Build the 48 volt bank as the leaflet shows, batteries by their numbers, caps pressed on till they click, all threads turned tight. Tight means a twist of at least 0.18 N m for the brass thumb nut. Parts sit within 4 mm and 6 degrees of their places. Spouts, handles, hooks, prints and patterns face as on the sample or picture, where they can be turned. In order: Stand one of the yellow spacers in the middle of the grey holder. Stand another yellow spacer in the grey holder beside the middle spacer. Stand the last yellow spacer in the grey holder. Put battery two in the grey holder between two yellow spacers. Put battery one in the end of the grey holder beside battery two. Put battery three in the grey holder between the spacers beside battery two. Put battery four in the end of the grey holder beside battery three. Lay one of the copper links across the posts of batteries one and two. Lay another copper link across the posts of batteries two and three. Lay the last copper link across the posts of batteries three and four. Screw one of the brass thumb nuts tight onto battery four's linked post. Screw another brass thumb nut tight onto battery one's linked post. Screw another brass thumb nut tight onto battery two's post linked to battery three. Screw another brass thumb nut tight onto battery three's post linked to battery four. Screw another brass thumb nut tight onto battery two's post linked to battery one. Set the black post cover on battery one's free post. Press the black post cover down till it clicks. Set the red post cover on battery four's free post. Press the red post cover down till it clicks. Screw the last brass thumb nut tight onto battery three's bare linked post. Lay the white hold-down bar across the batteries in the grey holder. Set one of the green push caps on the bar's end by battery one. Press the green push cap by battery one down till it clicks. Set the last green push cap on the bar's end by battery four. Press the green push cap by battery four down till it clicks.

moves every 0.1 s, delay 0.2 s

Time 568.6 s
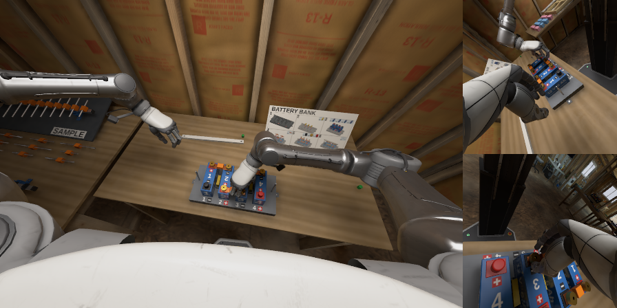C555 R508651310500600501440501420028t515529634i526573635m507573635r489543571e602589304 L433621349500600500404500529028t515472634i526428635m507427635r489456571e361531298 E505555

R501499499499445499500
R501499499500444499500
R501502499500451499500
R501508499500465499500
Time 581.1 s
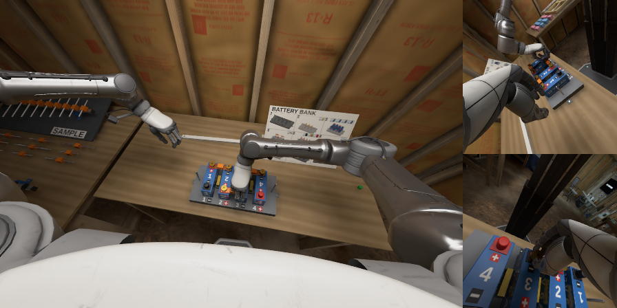C555 R509655310501600500448501415015t516535633i523567635m504564634r489544565e602591303 L433621349501600500404501528028t515472634i526428635m507427635r489456571e361531298 E505555

R499499499500554501500t502532486i498483494
R498500500501555500500t502532486i497486495r500501498
R498501500501555499500t502532486i498487495m498487494e505549439
R499502501500555499500t502531487r500502499
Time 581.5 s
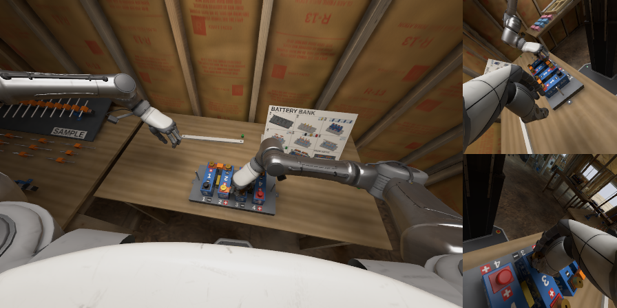C555 R508655310499600500404499474016t516534633i525564635m507567634r489545561e613602284 L432621349500600500404500528028t515472634i526428635m507427635r489456571e360532299 E505555

R500501501500555499500t502532487
R500501500501555499500t502533485i497487494m500486494
R500500500501555499500t502534484i496485493m500484493
R500500500501555499500t502535484
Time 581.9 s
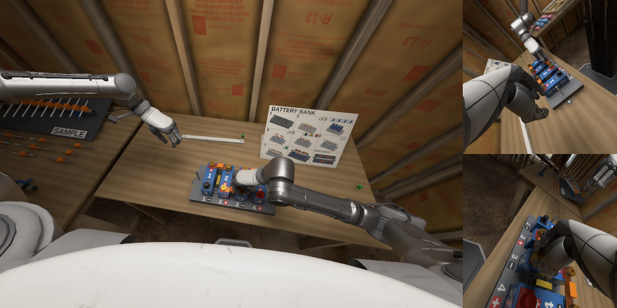C555 R508655310499600499412500548015t516534633i527564635m506567634r489547560e606624258 L433621349501600500404500528028t515472634i526428635m507427635r489456571e361532299 E505555

R500500500500555499500t503538481i496482492m500482491
R501500500500544499500t501521493i498491497m500491496
R501500499500525499500t500500499i501500500m501500500
R502500499500510499500t500499500m500501500
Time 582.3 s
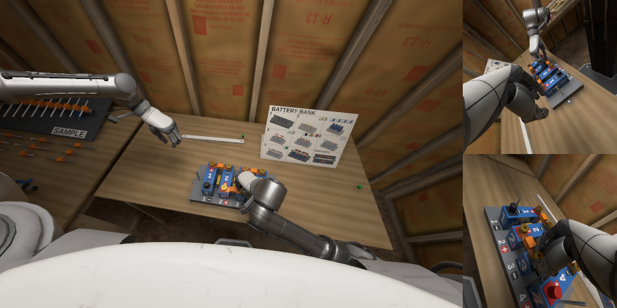C555 R508655311499600500471500596015t516535633i526564634m506567634r489547560e581639239 L433621350501600500404501528028t515472634i526428635m507427635r489456571e361532300 E505555

Ri500501500
Rt500501500i499501500m500501500
R501499499t500500499i499501500m500501500
R501499499t500497500i499503500m500503500
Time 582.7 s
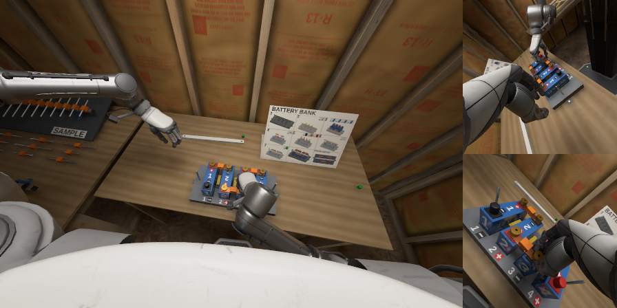C555 R509655310500600500485500599019t516532633i527566635m506568634r489547560e577640237 L433621349501600500404501529028t515472634i526428635m507427635r489456571e362532299 E505555

hold
Ri500502499
R501495499500495500500m500499500
R501489499500488500500i500499500
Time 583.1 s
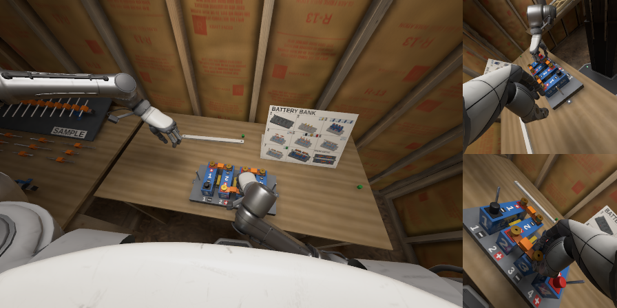C555 R509655310500600500485500599024t515530633i526569635m506571634r489547560e577640237 L433621349501600500404501528028t515472634i526428635m507427635r489456571e362532299 E505555

R501488499500474500500i500500501m500499500r500499502
R501493499500459500500i500502501m500501501r500498505e553478535
R501497499500448500500t500500501m501502501r500499506
R501499499500444501500i499502500r500499506
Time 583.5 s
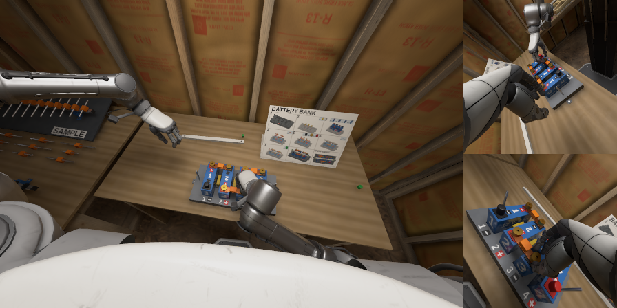C555 R509652310501600500459500591025t515529633i526569635m506570634r489546561e589635245 L433621349501600500404501528028t515472634i526428635m507427635r489456571e362532299 E505555

R501499499499444501500r500499505
R501498499499445501500i499501500m500501500r500498504
R501498499499445501500r500499503
R501499499498444501500t500499500e510443566
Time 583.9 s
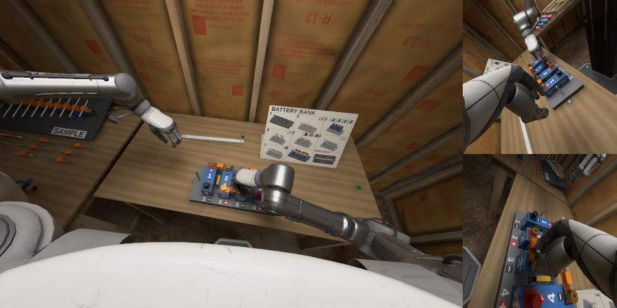C555 R508652310502600501407501536027t515529634i526572635m507572635r489544569e610615269 L433621349500600500404500528028t515472634i526428635m507427635r489456571e361532299 E505555

R501498499498444501500
R500498499498444501500
R500498500499445500500e468469552
R500498499499444500500
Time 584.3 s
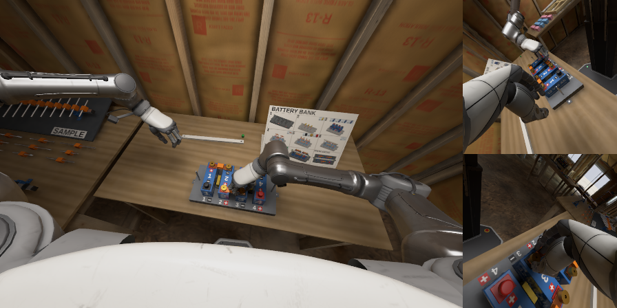C555 R509652310501600501406501467028t515529634i525572635m507573635r489544571e612599289 L433621349500600500404500528028t515472634i526428635m507427635r489456571e361531299 E505555

R500498498499444500500
R501499499499444499500
R501499499499444499500
R501499499499443499500
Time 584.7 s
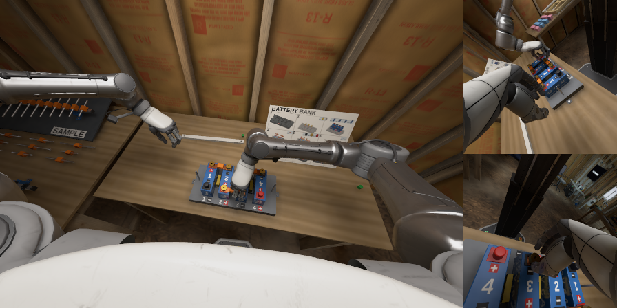C555 R509651310499600501467501406028t515528634i525572635m507573635r489544571e593586310 L433621349500600500404500529028t515472634i526428635m507427635r489456571e361531298 E505555

R500502499500451499500
R500508499500465499500e468493512
R501510498500480499500t501504500i500498500m500497500e479493508
R502506499501491499500t501505500i500496500m500496500
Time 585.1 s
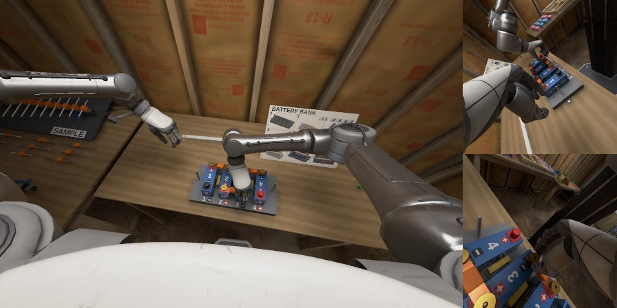C555 R509652310499600500533500406028t515528634i525572635m507573635r489544571e580583317 L433621349501600500404501528028t515472634i526428635m507427635r489456571e361531298 E505555

R501502499t501505500m500496500
Rt500499500i500496500m500496500
Ri500496500m500496500
Rt501512497i500497499m500496498
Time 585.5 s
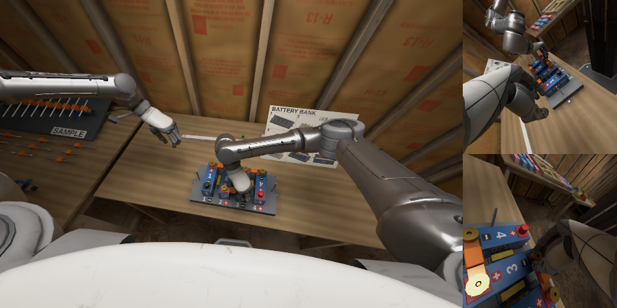C555 R509655310500600500550500413022t515531634i525569635m507569635r489544571e575581319 L433621349501600500404501528028t515472634i526428635m507427635r489456571e361531298 E505555

R501500499500512500500t504534487i498488495m499488494r500500497
R501500499500533500500t507550474i497478490m499479488
R502499498500548501500t508552469i496475488m499477487r500500497
R503499498500553501500t507551470i495474488m497476487r500500497
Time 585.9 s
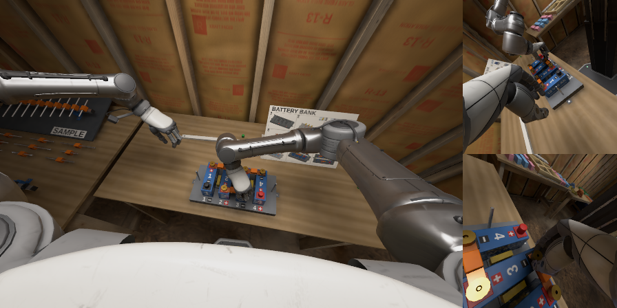C555 R509655310500600500539500408017t516533634i526567635m506565634r489544569e576582319 L433621349501600500404501528028t515472634i526428635m507427635r489456571e362531298 E505555

R503499498500554501500t507550470i493476489r500500497
R502499497500555500500t506547474i494477490m499480489r500500497e545511472
R503499496500555500500t505542479i493481492m498483491r500501497
R503499496500554501500t504535484i492486494m498487493r500501497
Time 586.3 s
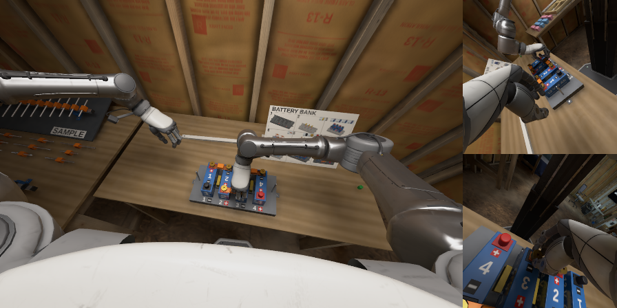C555 R508655310500600501465501406013t516535633i531564634m508564634r489544566e592587310 L433621349501600500404501528028t515472634i526428635m507427635r489456571e361531298 E505555

R501499497500554502500t503528489i496488496m500491496r500501497
R499500499500555501500t502523492i498491497m500492496r500501497
R498501500500556500500t502522493m499491496e518542444
R498501500500556500500t502520494i498493498r500501499
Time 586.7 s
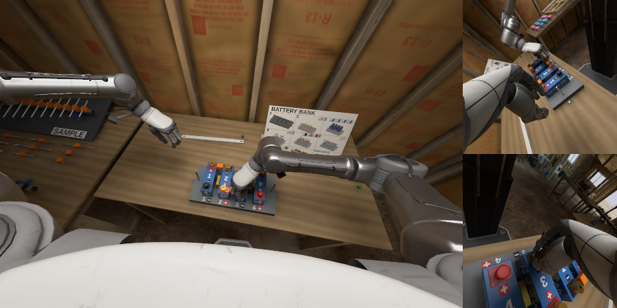C555 R508655310500600500407500464016t516534634i526565634m508567636r489545561e612596292 L432621349500600500404500528028t515472634i526428635m507427635r489456571e360532299 E505555

R498502502500557499500t502521493i498494498r500501499
R499503502500557498500t503528489i498491497m498487495r500501500e472561432
R500502502501556498500t504532487i498489496m499486494
R501502502501556498500t504534485i498488495m499483492
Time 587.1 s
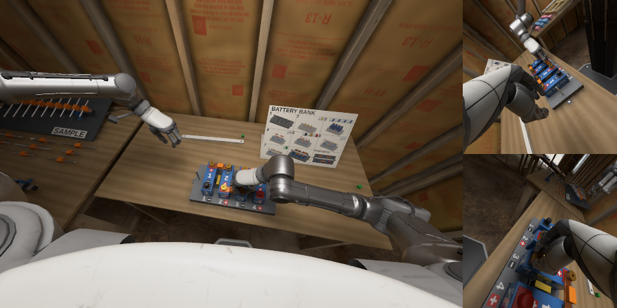C555 R508655310499600499409500541016t516534634i525564634m507567635r489546560e610618265 L433621350501600500404501528028t515472634i526428635m507427635r489456571e361532300 E505555

R501501502501555499500t504534485i497487495m499481491
R502501501501555499500t504534485i497488495
R503501500501545499500t501518494i499494498m499490496
R503501499501526499500t500499500i501500500m501500500
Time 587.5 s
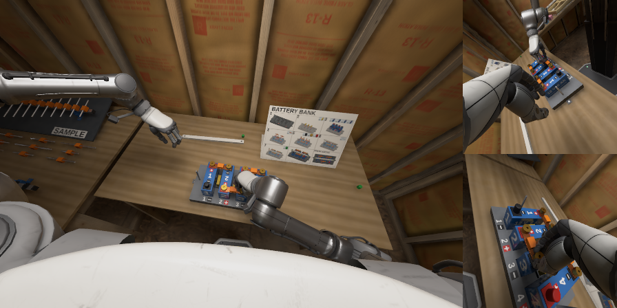C555 R508655311499600499455500589015t516535634i526563634m507568635r489547560e594633247 L433621350501600500404501528028t515472634i526428635m507427635r489456571e362532300 E505555

R504501499500510499500m501500500
R504501499500503499500t500499500i500501500m501500500
Rm500501500
Rt500500499i499500500
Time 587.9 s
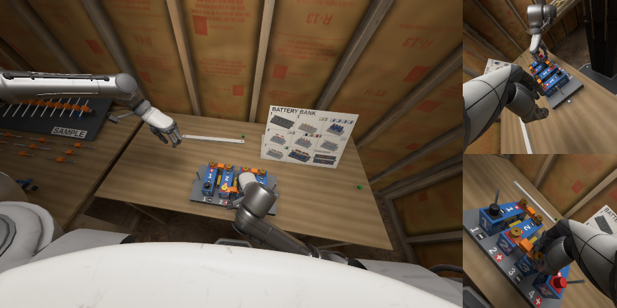C555 R509655310500600500487500599019t516532634i527566635m508569636r489547560e577640237 L433621349501600500404501529028t515472634i526428635m507427635r489456571e362532299 E505555

Rt500497499i499503499m500504499
hold
Rt499497500m500502500
R501496499500496500500t500499500
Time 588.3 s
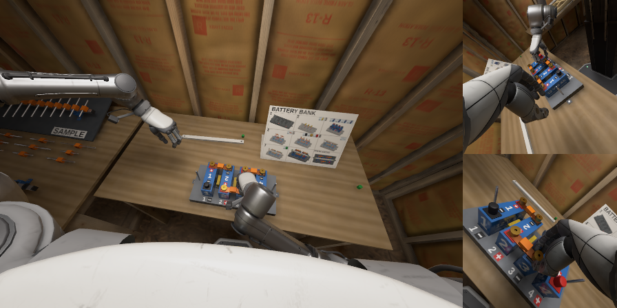C555 R509655310500600500487500599023t515531633i526568634m508572635r489547560e577640237 L433621349501600500404501528028t515472634i526428635m507427635r489456571e362532299 E505555

R501489499500488500500e515496516
R501487499500474500500e533489525
R501492499500459500500t500500501i500501501r500499503e552478534
R501498499500449500500i500502501r500497507e563466543
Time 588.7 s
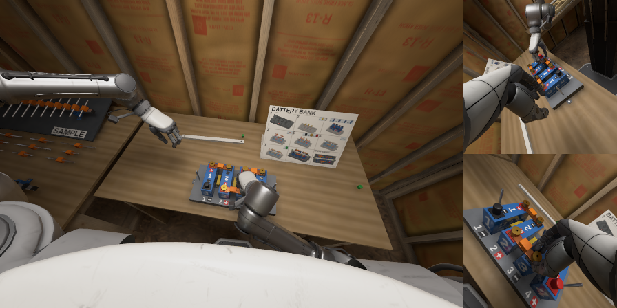C555 R509653310500600500475500597026t515529633i526569634m508573635r489547560e580639239 L433621349501600500404501528028t515472634i526428635m507427635r489456571e362532299 E505555

R501499499500446501500i500502501m499500500r500497507
R501499499499445501500i500502501r500499507
R501498499499445501500r500500504
R501498499499445501500r500500503e528440566
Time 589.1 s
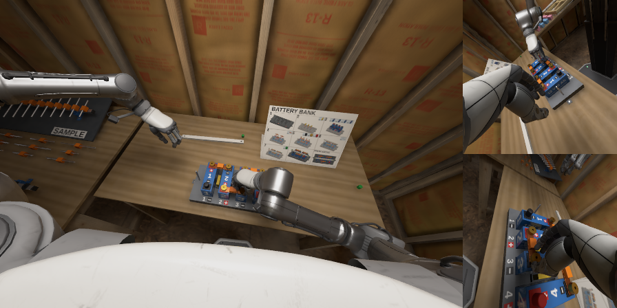C555 R508652310502600501412501548027t515529634i526572635m507573635r489543568e606622262 L433621349500600500404500528028t515472634i526428635m507427635r489456571e361532299 E505555

R501498500498446501500t500499500
R500498500498446501500e496448564
R501498500499446501500
R500498499499445501500
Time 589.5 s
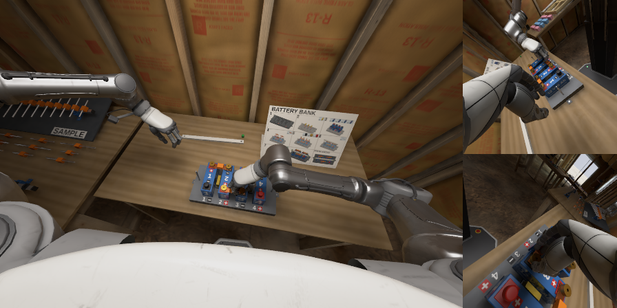C555 R509652310501600501404502472028t515529634i526572636m507573635r489543571e613599288 L433621349500600500404500528028t515472634i526428635m507427635r489456571e361531299 E505555

R500498499499445500500e461475546
R500498498498445499500
R500498498499445499500
R500499499499445499500
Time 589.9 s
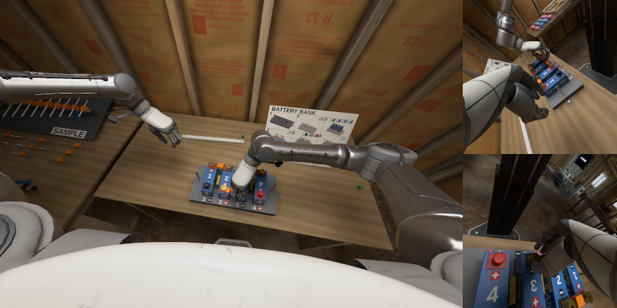C555 R509652310500600501451501413029t515528634i526572636m507573635r489543571e599587307 L433621349500600500404500529028t515472634i526428635m507427635r489456571e361531298 E505555

R500499499499445499500
R501499499500445499500
R500499499500444499500e453476523
R500503499500452499500e458474520
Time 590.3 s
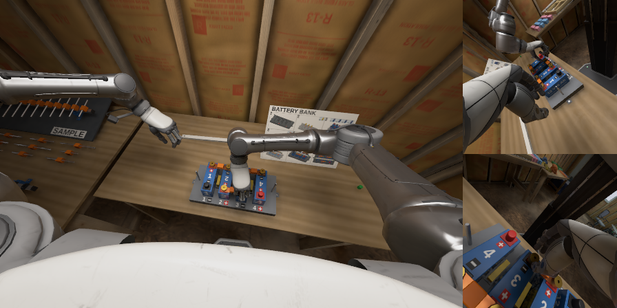C555 R509652310499600500528500404029t515528634i526572636m507573635r489543571e581582317 L433621349501600500404500528028t515472634i526428635m507427635r489456571e361531298 E505555

R501509499500465499500e466476515
R501511498500480499500t501504500i500496500m500497500e478484509
R501506499501492500500t501504500i500495500m500495500e488492504
R501504498500498500500t499497501i500494500m500495500
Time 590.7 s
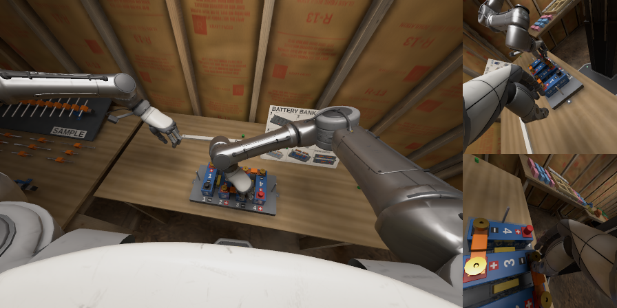C555 R509654310500600500572500431025t515532634i526572636m507573635r489543571e568572324 L433621349501600500404501528028t515472634i526428635m507427635r489456571e362531298 E505555

Ri500494500m500495500
Ri500494500m500495500
Ri499499500m500495500
Rt501512497i498494498m500495498r500500499
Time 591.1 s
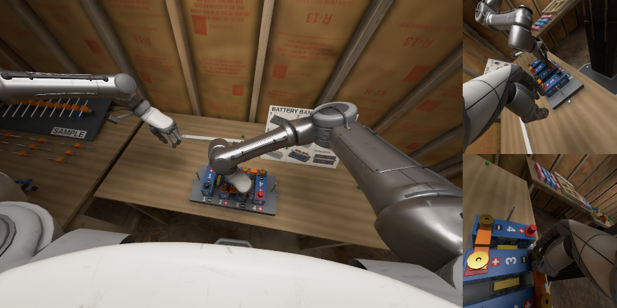C555 R509655310500600500574500432019t515531634i526565636m507566636r489543571e567572324 L433621349500600500404500528028t515472634i526428635m507427635r489456571e361531298 E505555

Rt503526491i497488495m500490494r500500497
R499501498500509500500t504537484i497482492m499485491
R499500498500524500500t504535485r500500497
R500500497500535500500t504534486i497481493m499484493r500500497
R501500497500540501500t503533486i496481492r500500497
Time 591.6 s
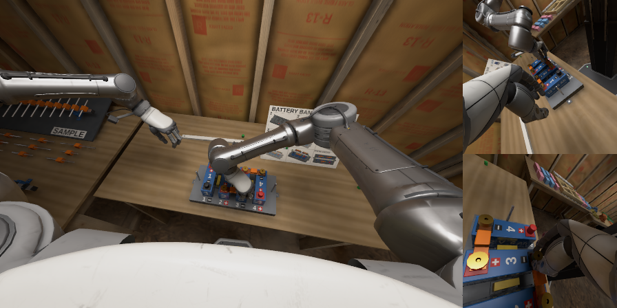C555 R509656310500600500568500426016t516533633i526565635m506565634r489543568e569573323 L433621349501600500404501528028t515472634i526428635m507427635r489456571e361531298 E505555

R501500497500541501500t503533486m500486494r500500497
R501500498500541501500t504534486m500487494r500501497e532507489
R501500498500532500500t504534485r500501497
R501500498500516500500t504534485r500501497
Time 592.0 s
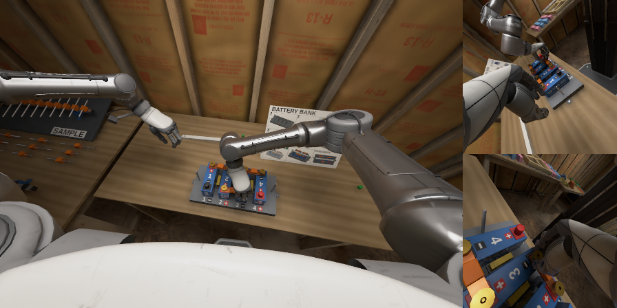C555 R509656310500600500518500402015t516533634i527564635m506563634r489544565e582576319 L433621349501600500404501528028t515472634i526428635m507427635r489456571e361531298 E505555

Rt504535485r500501498
Rt504535485
Rt504534485r500502499
Rt504534485
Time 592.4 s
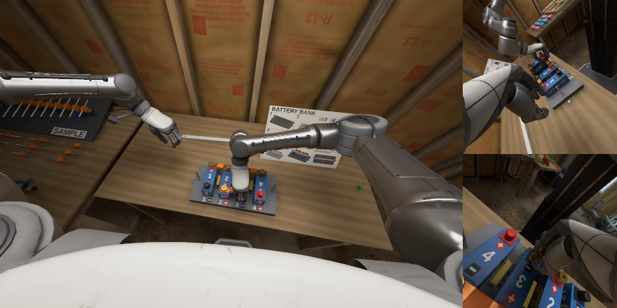C555 R509656310500600500497500400015t516533634i527564635m506563634r489545561e585577318 L433621349501600500404501528028t515472634i526428635m507427635r489456571e361531298 E505555

Rt504534485
Rt504534485
Rt504534485
R501500498500513500500t503534485
R501500498500534500500t503534485
R501500498500538501500t503534485
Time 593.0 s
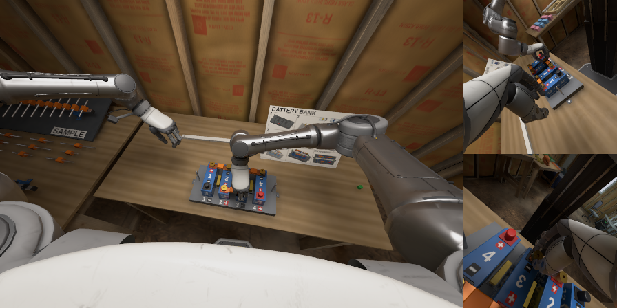C555 R509656310500600500496500400015t516533633i527564635m506563634r489547560e587577317 L433621349501600500404501528028t515472634i526428635m507427635r489456571e361531298 E505555

R502499497500522501500t503534485
Rt503534486
R500500498499502500500t503534486
Rt503534485
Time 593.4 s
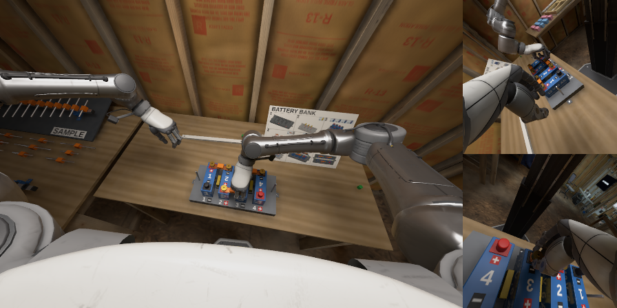C555 R508656310500600501459501409015t516533633i527564635m506564634r489547560e595579313 L433621349500600500404500529028t515472634i526428635m507427635r489456571e361531298 E505555

Rt503534485
R501500497t503534485
R501500497500500500500t503534485
Rt503534485
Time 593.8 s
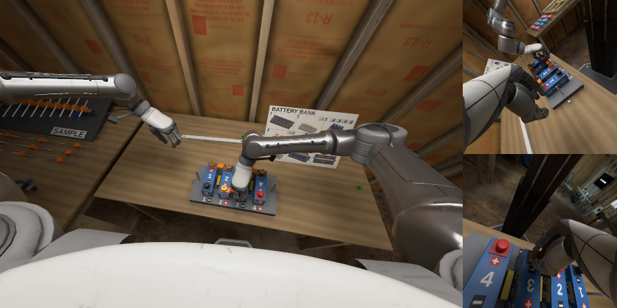C555 R508656310500600500458500409015t516533633i527564635m506564634r489547560e596579313 L433621349501600500404501528028t515472634i526428635m507427635r489456571e361531298 E505555

Rt501518494i497491497m500493497
Rt500499500i500499500m500499500
Ri500501500m500501500
hold
Rt500501500i500501500m500502500
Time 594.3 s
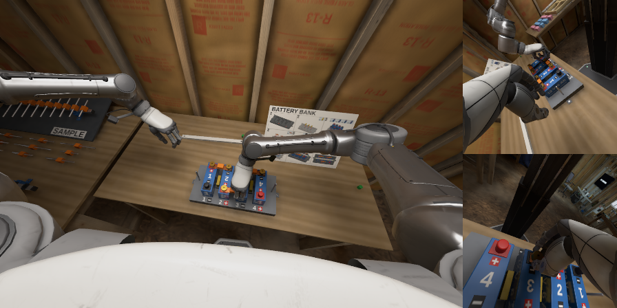C555 R508656310500600500458500409018t515531634i527565635m506564635r489547560e596579313 L433621349501600500404501528028t515472634i526428635m507427635r489456571e361531298 E505555

Ri500502500
Rt500497499i500506500m500506500
Rt500497500i499507500m500508500r500498505
Ri499505500r500497507
Rt500500501m500503501r500497507
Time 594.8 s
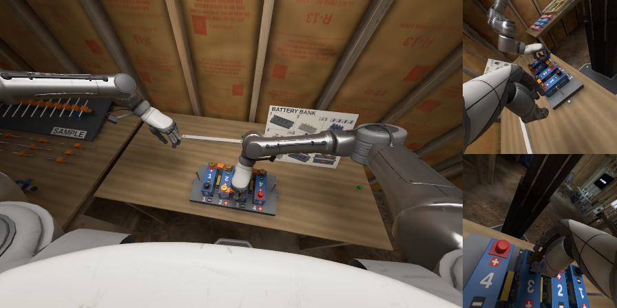C555 R509656310500600500458500409025t515528634i527569635m506569635r489547560e596580313 L433621349501600500404501528028t515472634i526428635m507427635r489456571e361531298 E505555

R501499499500496500500t500502500r500499506
R501499499500488500500
R500499499500477500500t500501500r500500503
R500499499501465500500e467491517
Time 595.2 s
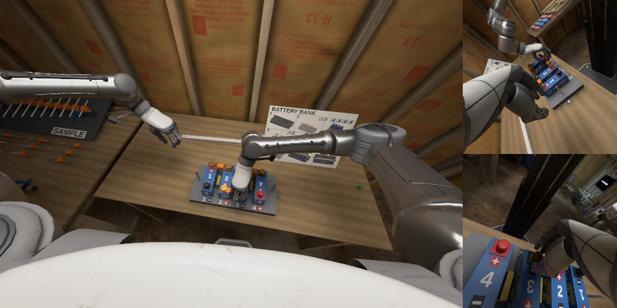C555 R509656310500600500465500406029t515528634i526572635m506573636r489544570e594579314 L433621349500600500404500528028t515472634i526428635m507427635r489456571e361531298 E505555

R500499499501458500500
R500499499500455500500t500501500
R501499499500455499500
R501499499500455499500
